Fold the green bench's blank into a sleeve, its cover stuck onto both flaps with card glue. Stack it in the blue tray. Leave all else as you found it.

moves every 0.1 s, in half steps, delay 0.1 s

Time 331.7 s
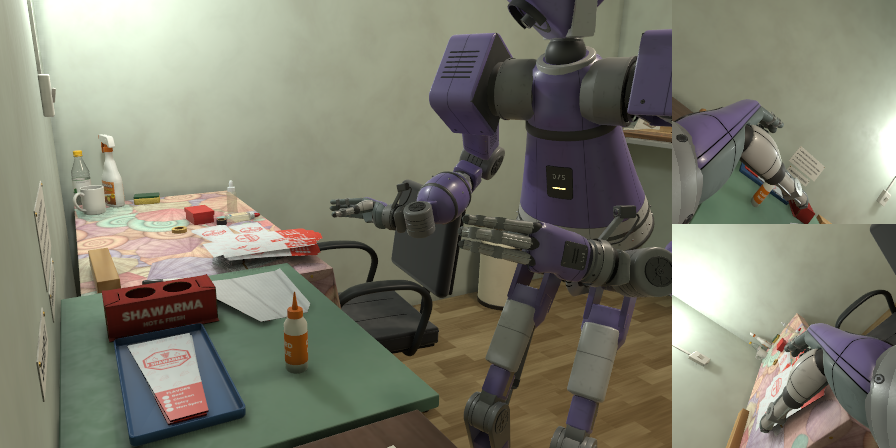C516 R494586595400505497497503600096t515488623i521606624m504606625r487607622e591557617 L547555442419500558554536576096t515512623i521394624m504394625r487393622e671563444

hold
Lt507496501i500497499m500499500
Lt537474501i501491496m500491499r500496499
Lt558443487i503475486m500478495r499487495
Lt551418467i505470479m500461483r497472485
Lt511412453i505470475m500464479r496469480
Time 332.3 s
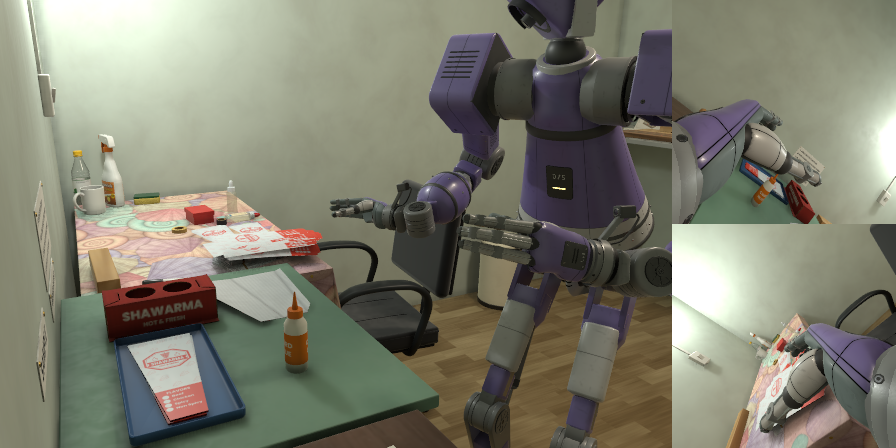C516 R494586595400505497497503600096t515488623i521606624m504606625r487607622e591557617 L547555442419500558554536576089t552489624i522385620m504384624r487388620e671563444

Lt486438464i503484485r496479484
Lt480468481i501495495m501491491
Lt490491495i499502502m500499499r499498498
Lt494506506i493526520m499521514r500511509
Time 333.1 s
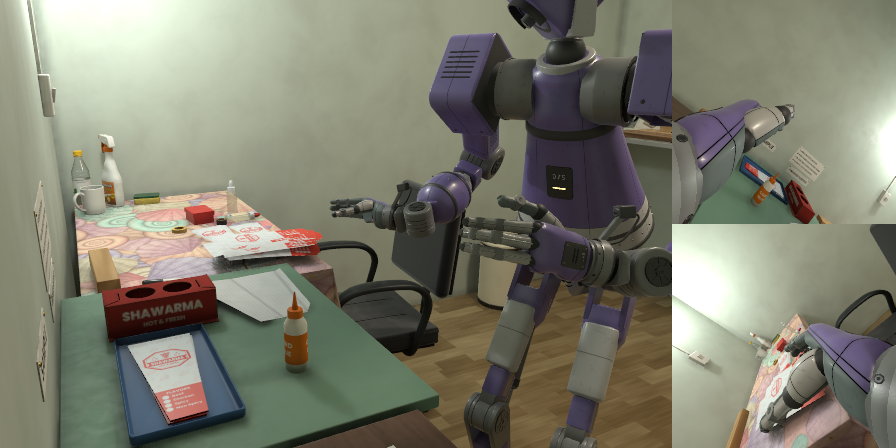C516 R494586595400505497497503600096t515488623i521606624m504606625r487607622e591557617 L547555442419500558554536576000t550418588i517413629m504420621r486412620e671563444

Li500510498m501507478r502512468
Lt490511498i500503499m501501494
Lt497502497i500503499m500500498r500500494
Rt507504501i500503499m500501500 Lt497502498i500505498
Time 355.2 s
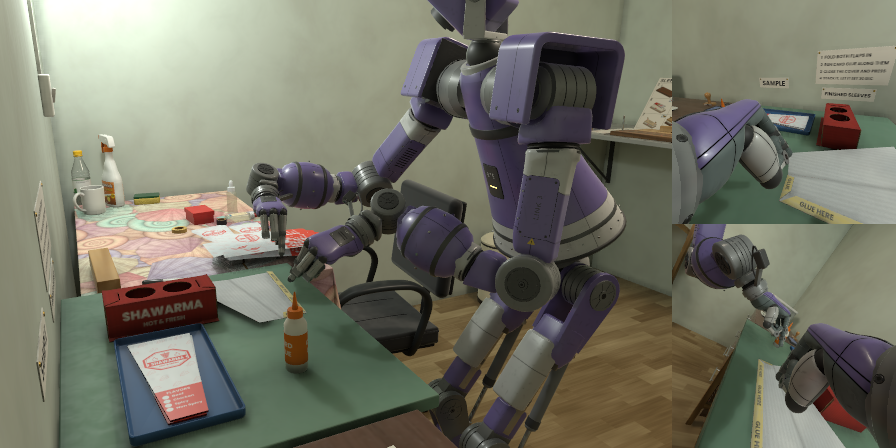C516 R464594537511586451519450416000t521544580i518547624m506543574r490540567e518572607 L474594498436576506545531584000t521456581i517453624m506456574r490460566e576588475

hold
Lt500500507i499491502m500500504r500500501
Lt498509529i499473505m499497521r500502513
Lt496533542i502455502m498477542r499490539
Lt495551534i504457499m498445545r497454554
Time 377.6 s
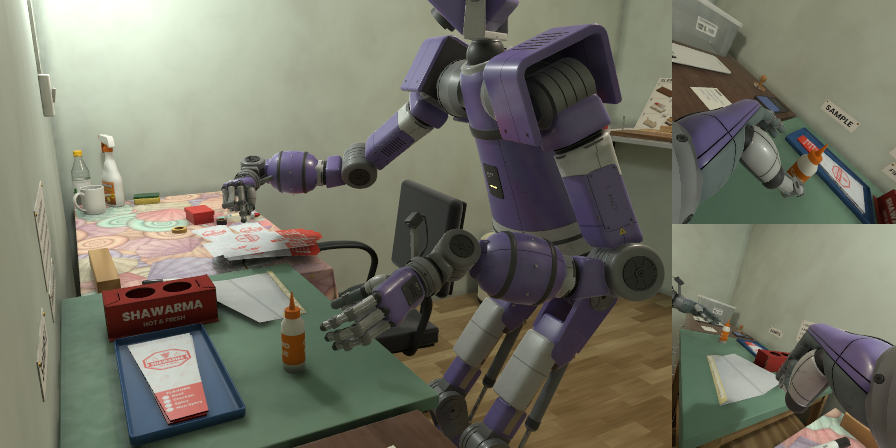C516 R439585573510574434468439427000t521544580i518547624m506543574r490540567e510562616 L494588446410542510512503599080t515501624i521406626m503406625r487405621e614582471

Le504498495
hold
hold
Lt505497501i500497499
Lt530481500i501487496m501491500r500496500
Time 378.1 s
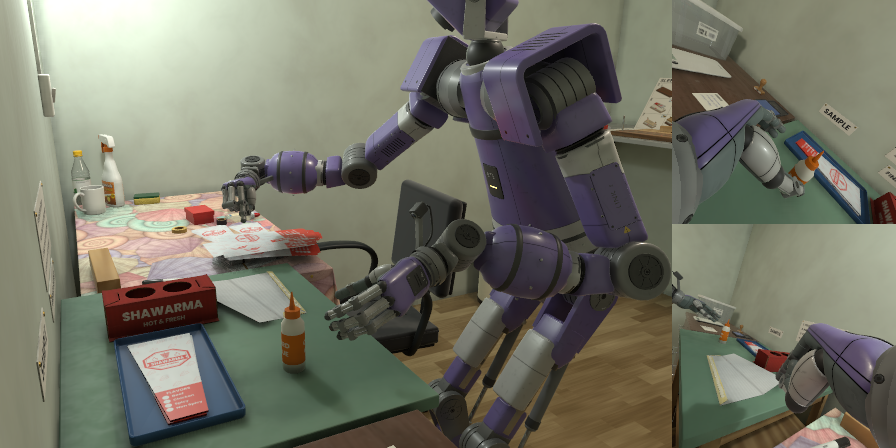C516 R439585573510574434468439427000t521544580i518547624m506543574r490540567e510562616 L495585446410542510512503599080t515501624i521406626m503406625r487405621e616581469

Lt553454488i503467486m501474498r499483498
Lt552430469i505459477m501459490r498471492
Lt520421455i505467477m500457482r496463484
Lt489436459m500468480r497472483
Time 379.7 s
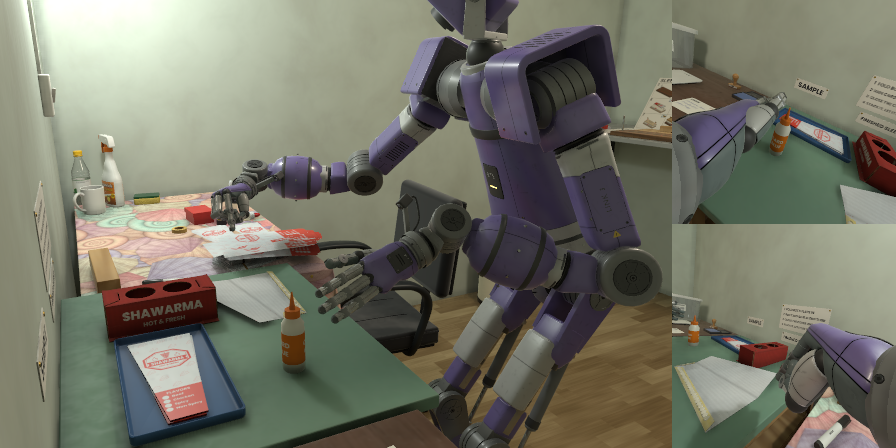C516 R433588564508574433442449437000t521544580i518547624m506543574r490540567e514566613 L494589469425563520537515592029t556396574i527357597m504346602r482355597e610582466

R478514460503528479500 L489508584480530475500e443514497
R477514462503528479500 L488508583482530473500e438516508
R478512464501528480500 L487510581481530472500e435514515
R478512464500528478500 L487514581479530473500e431514520
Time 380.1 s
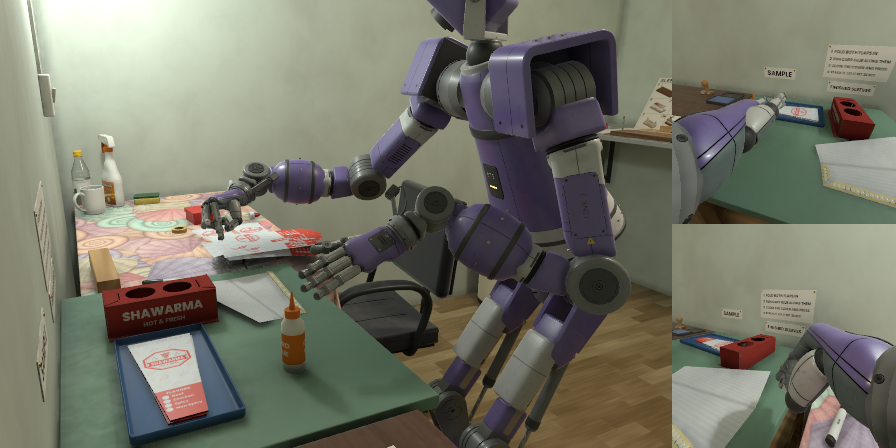C516 R428591555505574432423460450000t521544580i518547624m506543574r490540567e515569611 L492591487443579524559518579029t556396574i527357597m504346602r482355597e599585466

R479512466500528478500e498502494 L488518575480528475500e432512524
R479512466498530479500 L487520574482528473500e430510528
R480508467499528481500 L484518573482528473500e427504532
R480512463498528479500 L483518574479530473500
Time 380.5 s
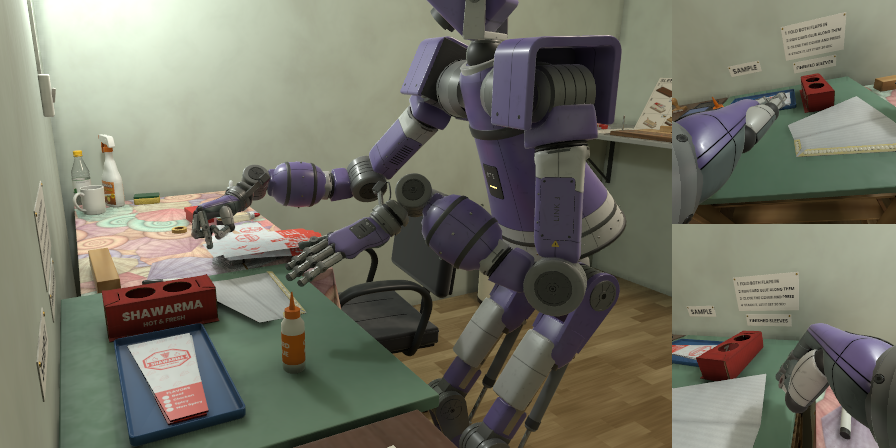C516 R423594548503573431409473468000t521544580i518547624m506543574r490540567e515569609 L491595504465591521577516562029t556396574i527357597m504346602r482355597e585588471

R476514461498528479500 L481518573479530473500
R477518458498530479500 L479518572482528473500
R479518461498530479500 L478518575483526475500
R484522470497526481500 L480520567485524478500
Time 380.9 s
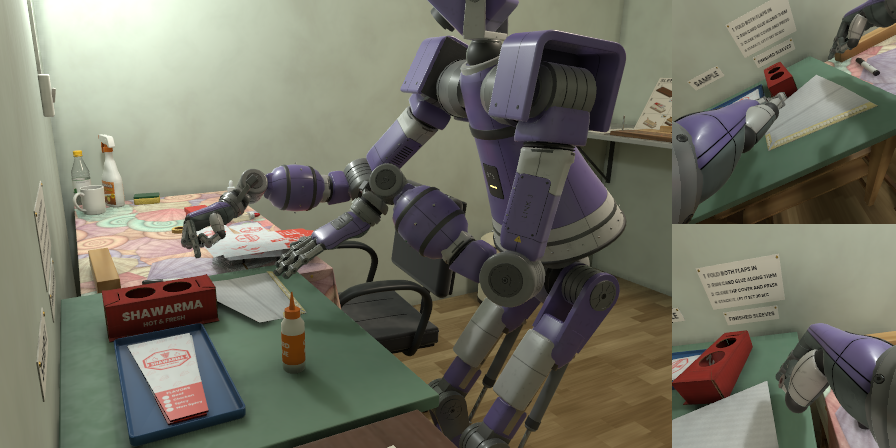C516 R418596540499572430402487487000t521544580i518547624m506543574r490540567e512570603 L488600519487598511590507543029t556396574i527357597m504346602r482355597e569587480

R487524477499522484500 L483520550485522481500
R492528484499514488500 L488524532487518485500e464488515
R494534492 L495532518494510492500e485494503
R498530497500502500500 L498528508
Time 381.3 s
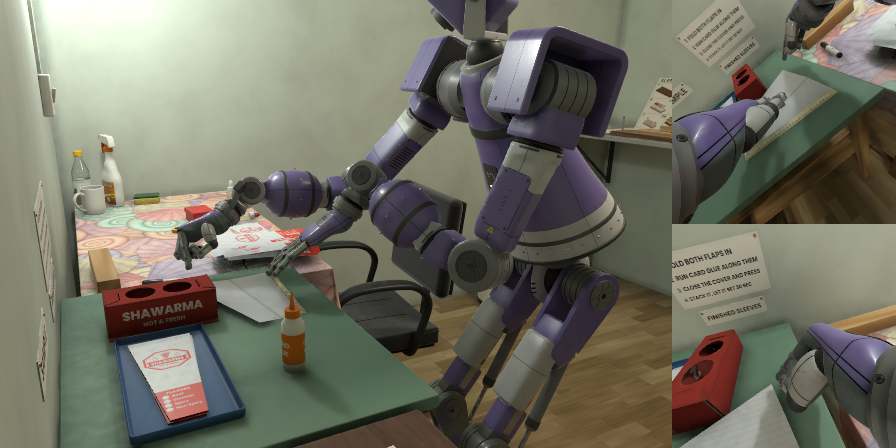C516 R415601535497571429400499503000t521544580i518547624m506543574r490540567e511571596 L485604530502600501596498527029t556396574i527357597m504346602r482355597e558584488

L499516503
hold
hold
R500502500
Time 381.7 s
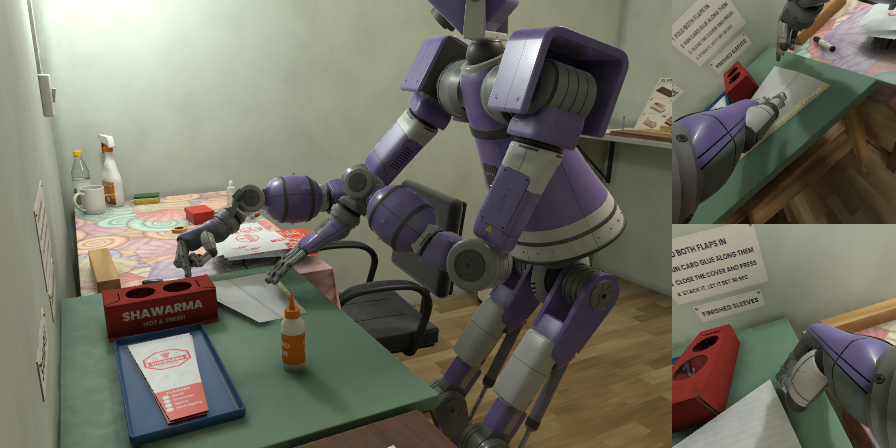C516 R415605534496570429400499504000t521544580i518547624m506543574r490540567e511572594 L485608531503600501596497526029t556396574i527357597m504346602r482355597e559584488

hold
hold
L500498500
hold
L500498500
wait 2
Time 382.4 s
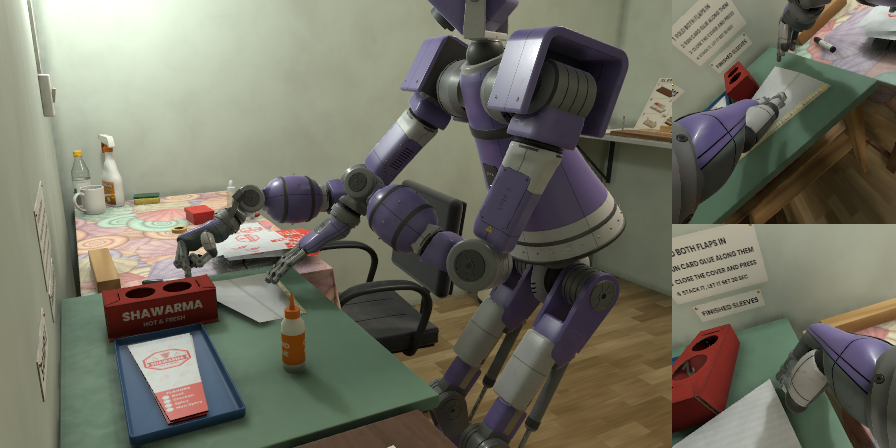C516 R415605534496571429400499504000t521544580i518547624m506543574r490540567e511572594 L485608531503600501596497526029t556396574i527357597m504346602r482355597e559584487

R502512499 L500512500
R502526499 L500522500
R502530499 L502530499
R502524499 L502530499
R502514499 L506528501
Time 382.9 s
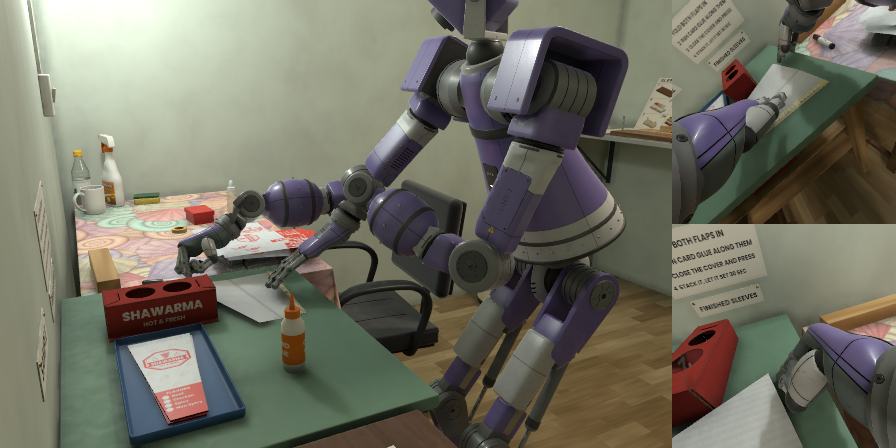C516 R415609534496571429400499504000t521544580i518547624m506543574r490540567e511572593 L485611531503600501596497526029t556396574i527357597m504346602r482355597e560585487

L507524503
R506504494
R509504489i499501500 Lm500501501
R512504485 L500504500501500497500
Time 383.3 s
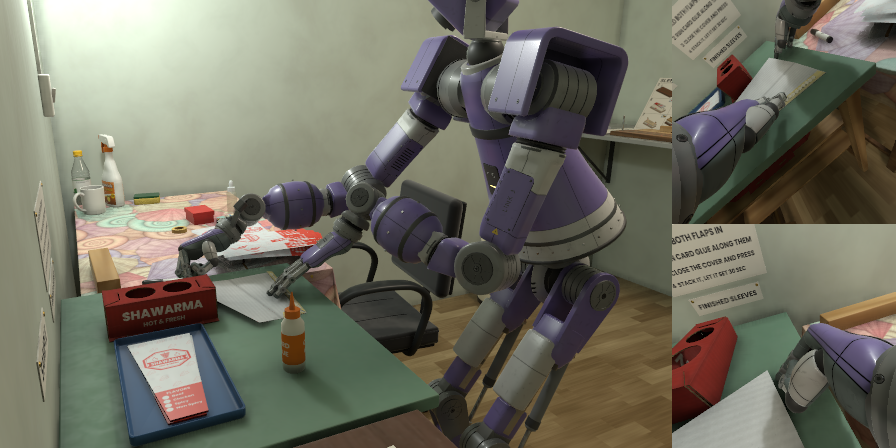C516 R416611533496570429400498504000t521544580i518547624m506543574r490540567e512573593 L486616531502600500596498526030t556396574i527357597m504344599r482355597e562585487

R510504486i499502501
R508498490 Lm500503504
R506492494 Lm501504505
R505480497
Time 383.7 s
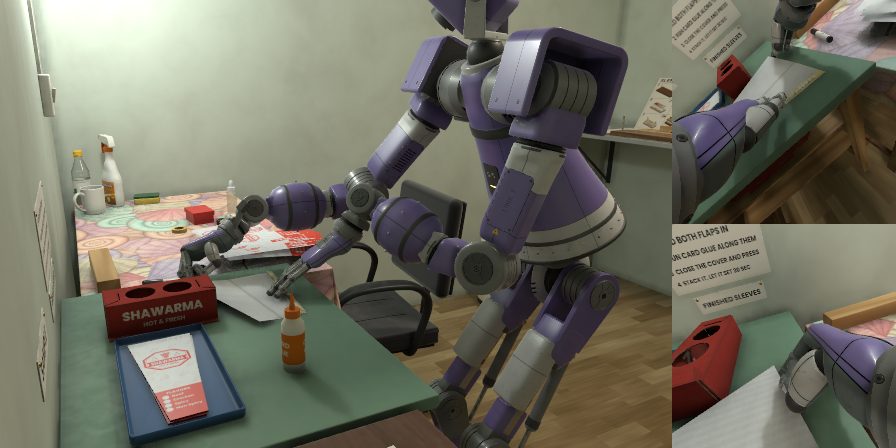C516 R417610531496571429400498504000t521544580i517547624m506543574r490540567e513574592 L486616531502600500596498526031t556396574i527357597m504344599r482355597e562585487

R507466500 Lm501505505
R511460505
R517454508 Lm501505505
R523450513i500499500
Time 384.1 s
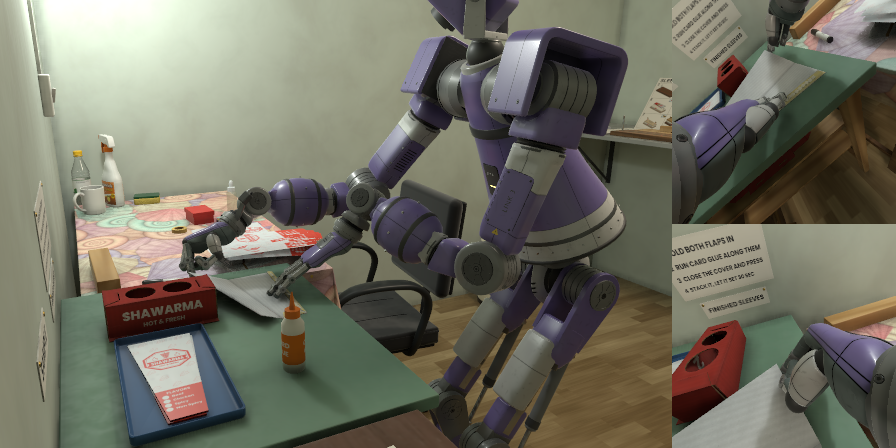C516 R419605531496571429400499504000t521544580i517549625m506543574r490540567e514574594 L485616531502600500596498526030t556396574i527357597m504345600r482355597e562585487

R531450518
R539456522i500498499 Lm501505506
R546462525
R551470529i500499500
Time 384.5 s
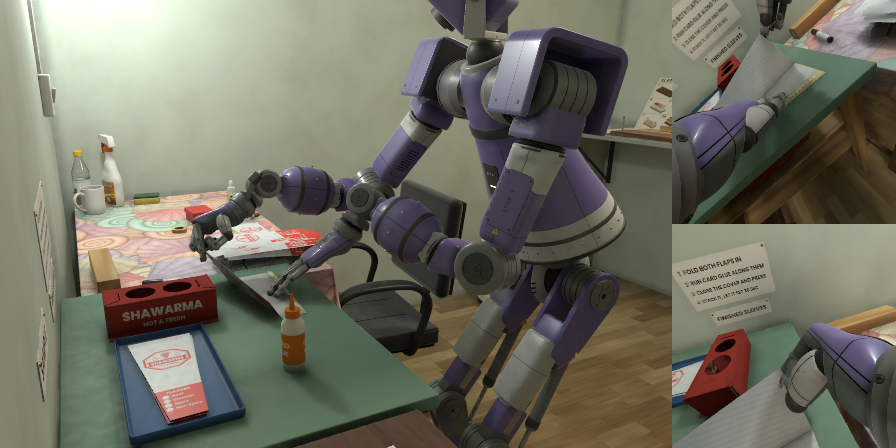C516 R425595535496571429400498504000t521544580i517548625m506543574r490540567e519575600 L485616531502600500596498526030t556396574i527357597m504345600r482355597e562585487

R553480532 Lm501506507
R554492534
R556500533i500501500 Lm501506507
R552508530 Lm501507507
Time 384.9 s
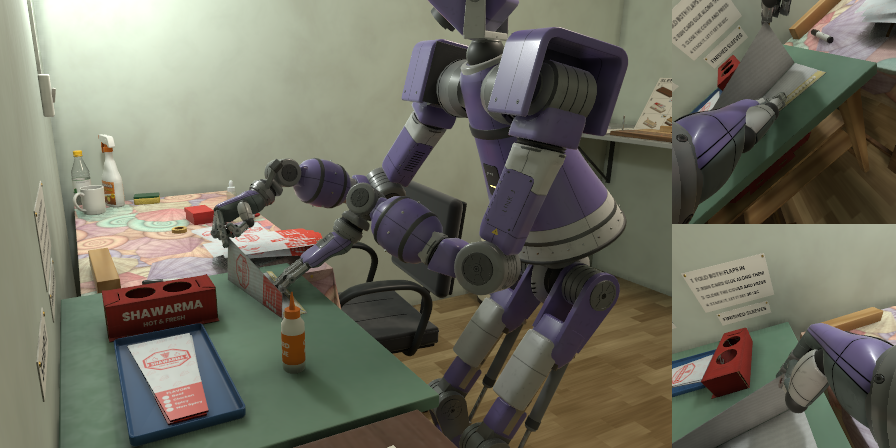C516 R437590541496571429400498504000t521544580i517548624m506543574r490540567e527577609 L485616531502600500596498526030t556396574i527357597m504346600r482355597e562585487

R547516526i500499500 Lm501507508
R541522521i499500500
R534524518i500499500
R527522515i500498500
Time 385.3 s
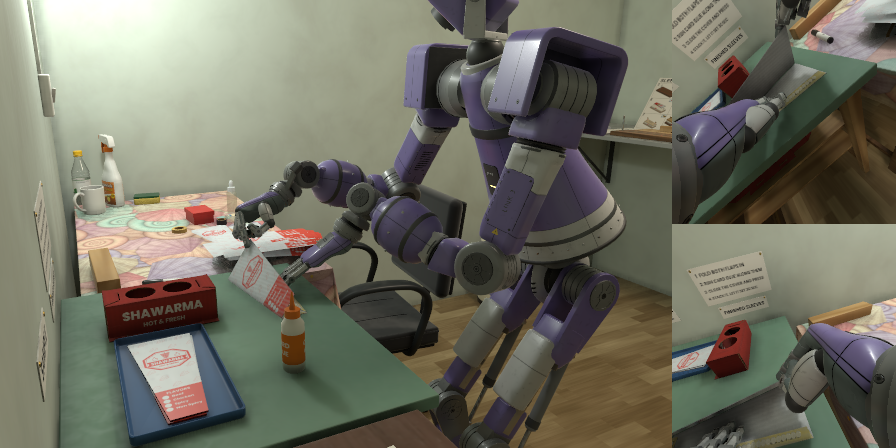C516 R447593546496571429400498504000t521544580i517548625m506543574r490540567e537577615 L485616531502600500596498526030t556396574i527357597m504346601r482355597e562585487

R522522512 L502502499
R512514507502492506500i500499500 L499492498
R504506502503482512500i500499500 L497482499
R499504503504478517500 L505480504m500505505r500500501
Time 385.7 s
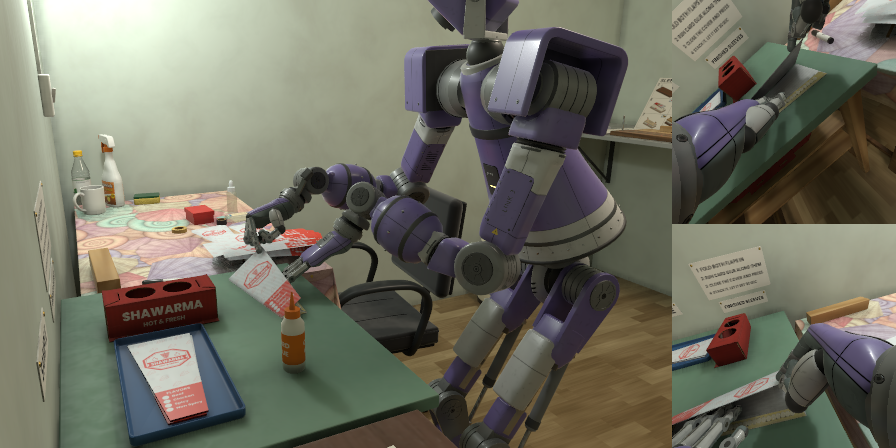C516 R452597549496571429400497502000t521544580i517547624m506543574r490540567e543577618 L485615531502600500596498526029t556396574i527357597m505348603r482355597e562585487

R498506501504478517500i500501500 L517482510m500505505
R502506499504478517500 L534486518r500499499
R503506501504478517500i500503501 L546486525m499497497e517506508
R505512504504478517500i500502501 L553482529m499494494e519506511
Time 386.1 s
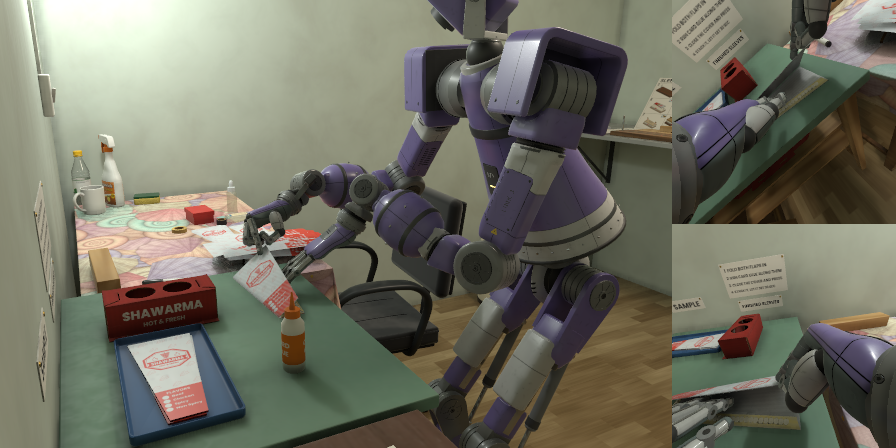C516 R452598549499573431402485486000t521544580i518545624m506543574r490540567e540573624 L489611533503600501596497526026t556396574i527357597m505353609r482355598e563586488

R506520506504478517500 L557478531m499494493e523506516
R507528507504478517500 L554474531m500497496e518504517
R509534506504478517500i499501500 L544474526e504500509
R506536506504478517500 L526482514e497498502
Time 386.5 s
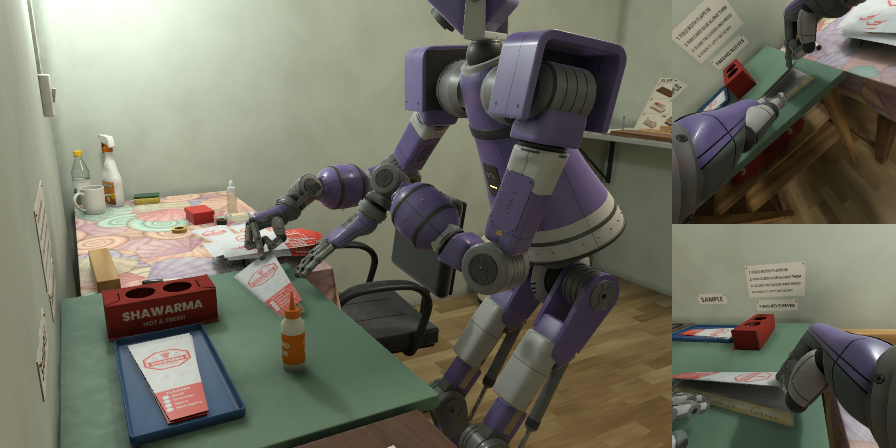C516 R453602550501575434408475470000t521544580i518547624m506543574r490540567e538569628 L500607539503600501596497526029t556396574i527357597m504347603r482355597e567587491

R505538504503478515500
R504534502502486511500i500501501 L500500500
R504530502i499502501
R503520501i500501500
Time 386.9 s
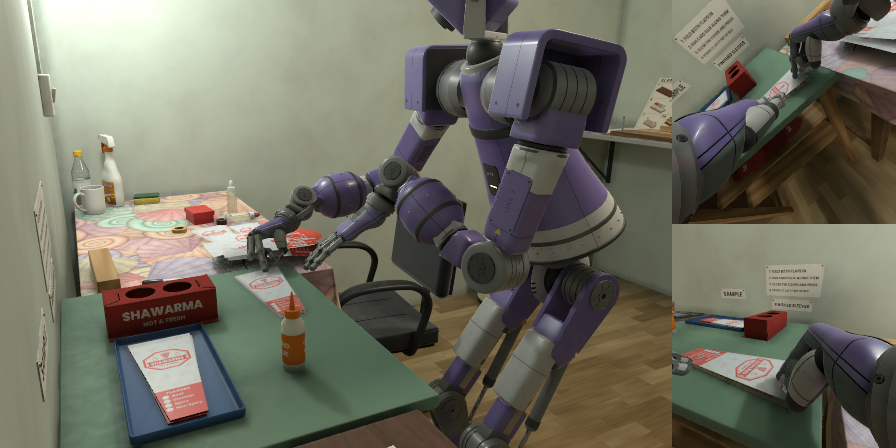C516 R454609551502576436416466457000t521544580i517548625m506543574r490540567e538571626 L504604540503600501596496526029t556396574i527357597m504347602r482355597e567587491

Ri499500500
Ri500499500
hold
hold
hold
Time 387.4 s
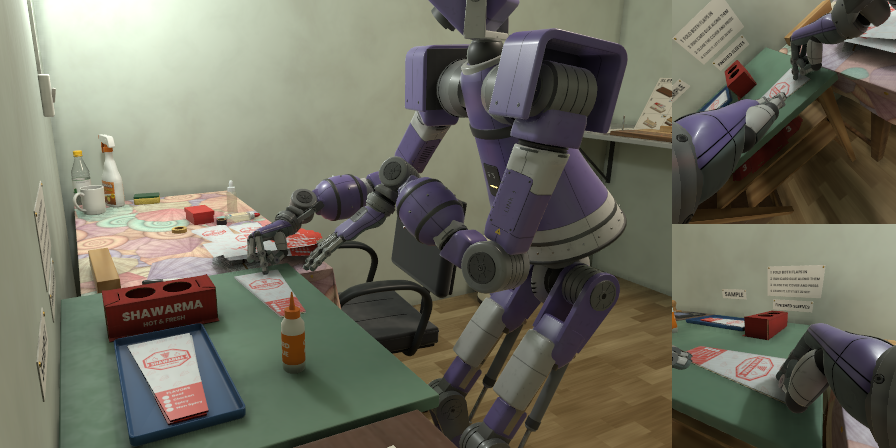C516 R454610551501576435417465457000t521544580i517548625m506543574r490540567e538571625 L504604541504600501596496526029t556396574i527357597m504347602r482355597e567587491

hold
L496500501
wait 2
Ri500499499
hold
Ri500497499 L498502489
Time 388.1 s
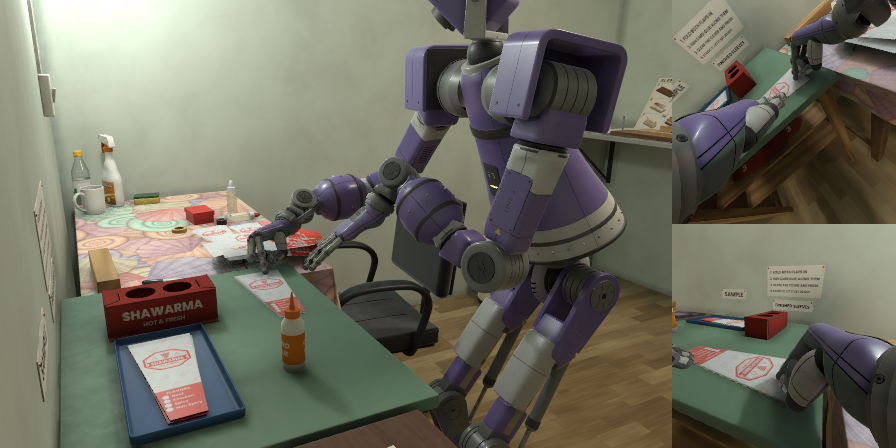C516 R454610551501576435417465457000t521544580i517549625m506543574r490540567e538571625 L503604541504600501596496526029t556396574i527357597m504347602r482355597e566587491

R503514501i500497499 L493502471
L490502449
Ri500497499 L485502431
L481504414
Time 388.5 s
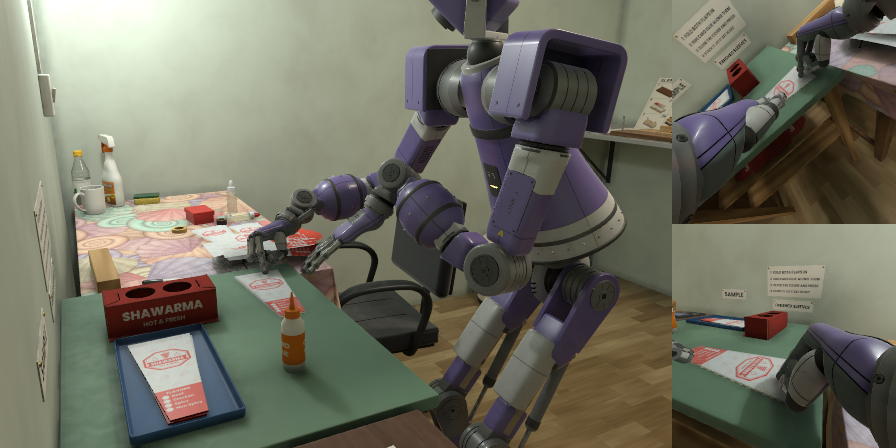C516 R454610551501576435417465457000t521544580i517549625m506543574r490540567e538571625 L502605535504600501596496526029t556396574i527357597m504347602r482355597e567587487

L479506404e510496426
L482510409e513492426
Ri500498499 L484520419
L487530441
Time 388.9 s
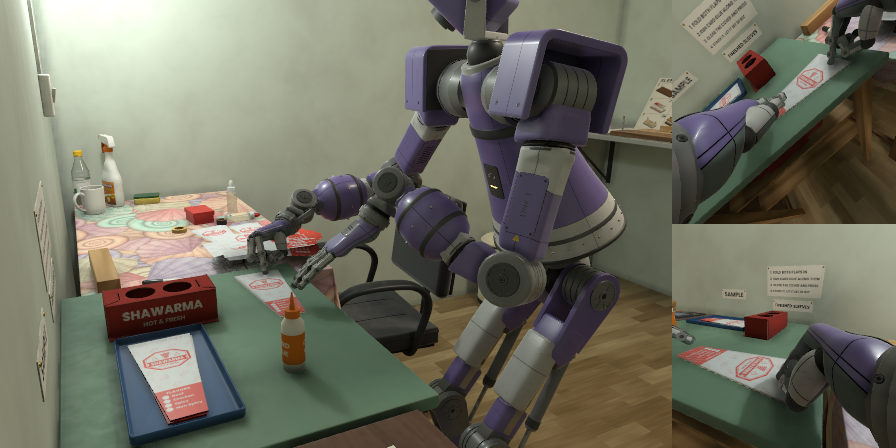C516 R454610551501576435417465457000t521544580i517548625m506543574r490540567e538572625 L498606516504600501596496526029t556396574i527357597m504347602r482355597e570586473

Ri500498499 L492540470
R503510501i500496499 L499542491
R503500501i500497499 L507542503
R511492488i500496498 L508530504
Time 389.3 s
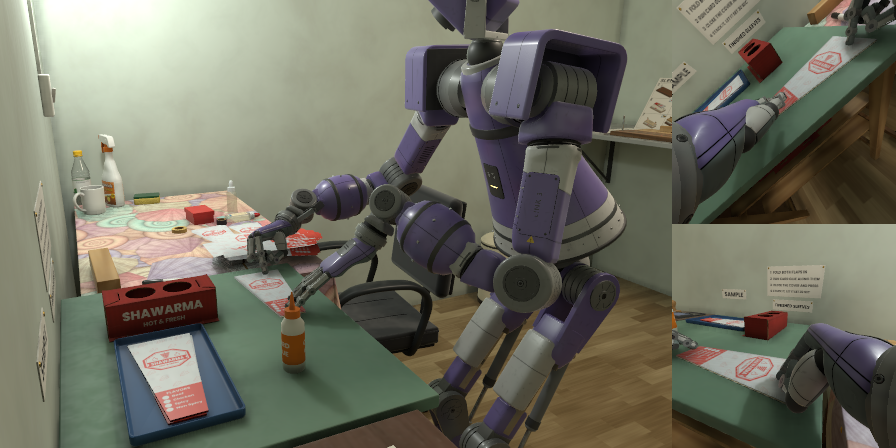C516 R454610551501576435417465457000t521544580i517549625m506543574r490540567e538571625 L497613508504600501596496526029t556396574i527357597m504347602r482355597e574585467

R529484464e502490513 L507518503
R539490447i500501500 Lm501504506
R545502441i500501501 Lm501506507
R534514453 Lm501505506
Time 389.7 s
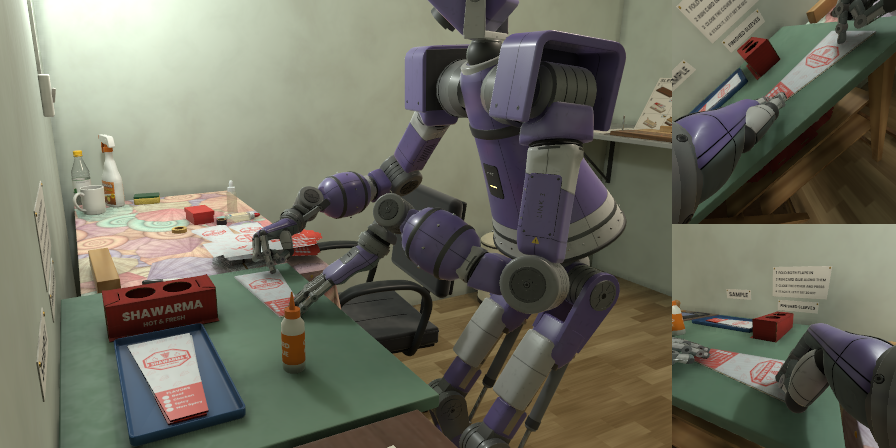C516 R459608545502577436417466457000t521544580i518545623m506543574r490540567e539570627 L497616509501600500596499526032t556396574i527355595m504342596r482355597e576586467

R518524476 Li500502502m500505507
R503522493i500502501 Lm500506507
R503518501i499503501 L501508502i500502503m500507509
R503512501 Lm500509511
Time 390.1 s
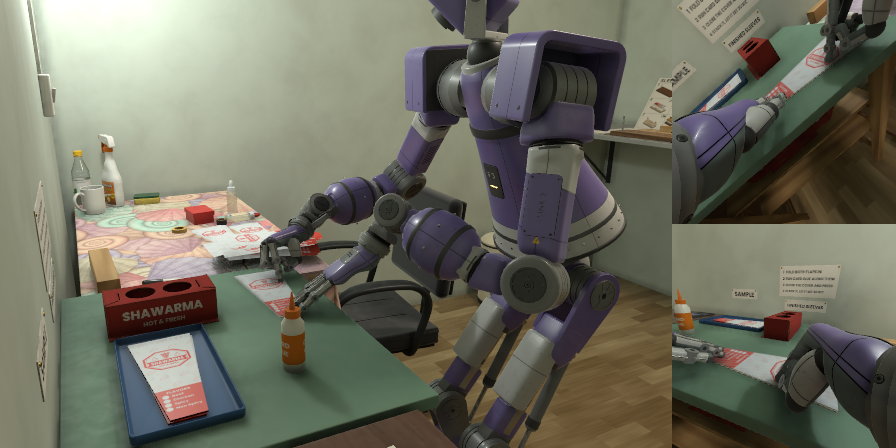C516 R463610539501576435417465457000t521544580i518545624m506543574r490540567e541572625 L497616509501600500596499526032t556396574i527356596m504342597r482355597e576586467

R502500499i499503501 Li500502503m501509510
R506492484i499502501 Li500501501
R513484455 Li500502502m501509510
R521488435 Lm501511511
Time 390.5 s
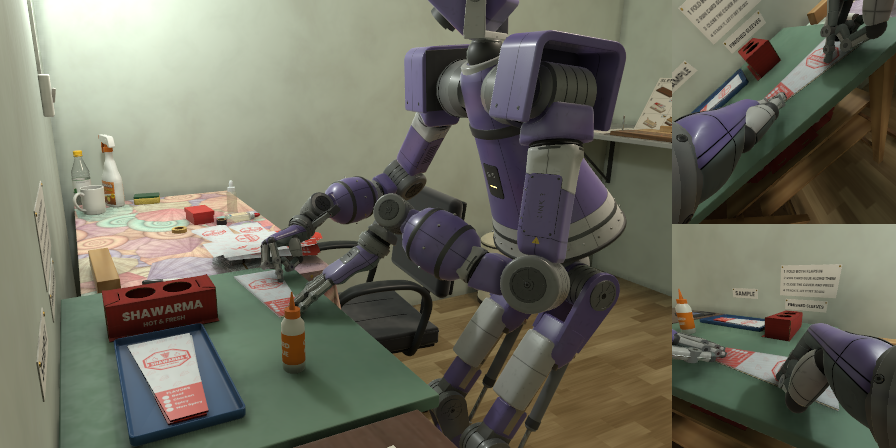C516 R464609538502577436416466457000t521544580i517548625m506543574r490540567e541573625 L497616509500600500596500526031t556396574i527356597m504343598r482355597e576586467

R524500428i500501500 Li501501500
R520514443i500501500 Li500501501m501511512
R509524470
R503524493i500502501 Li500501501
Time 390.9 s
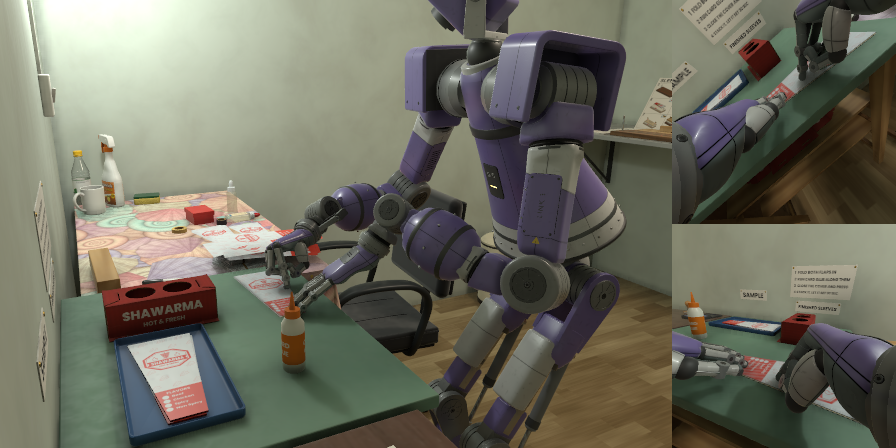C516 R468609524502577436417466457000t521544580i518546624m506543574r490540567e543579615 L497616509500600500596500526030t556396574i527357597m505345599r482355597e576586467

R501518502i500502501 Lm500511512
R501504502i499502501 L500500500m501512513
R500482500i499503501 L496482498
R499454498 L497466499i500499499m501512513
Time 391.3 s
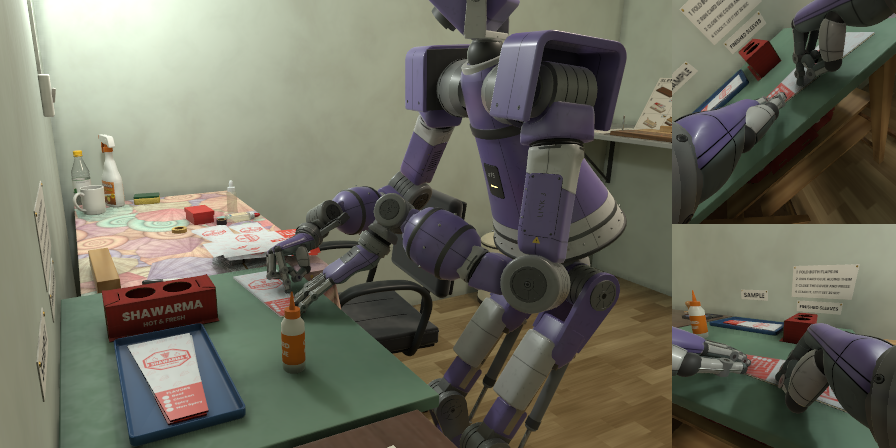C516 R469610524502576435417465457000t521544580i518547624m506543574r490540567e543579615 L497616509500600500596500526029t556396574i527358598m504345600r482355597e576586467

R498430501 L503456505e475498502
R501440502 L508446509m499502502
R501470502i500499500 L511438512m499495495
L511438512m499493493
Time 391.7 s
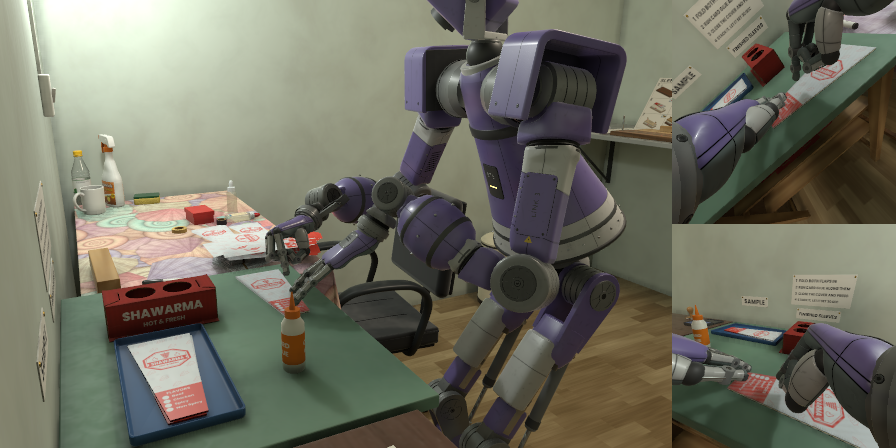C516 R469599523502577436416466457000t521544580i517549625m506543574r490540567e542579615 L498607509503600501596497526024t556396574i527357597m505357613r482355597e572585468

L511442512m500494494
L510458508m500494494
L505478504
hold
